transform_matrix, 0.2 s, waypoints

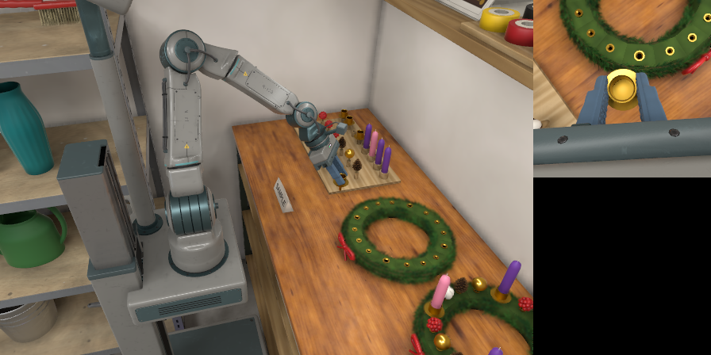R 498 88 157, 48 -31 -82, -56 -83 0, 28. Base. Camera 85 -814 909, 16 78 -61, 97 -22 -2
matrix: 0.681 -0.557 0.476 0.498 -0.460 -0.830 -0.315 0.088 0.571 -0.004 -0.821 0.157; gripper: 0.028
base: 0.000 0.000 0.000

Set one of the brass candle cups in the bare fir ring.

matrix: 0.678 -0.563 0.472 0.492 -0.461 -0.827 -0.323 0.076 0.572 0.002 -0.820 0.148; gripper: 0.025
base: 0.000 0.000 0.001
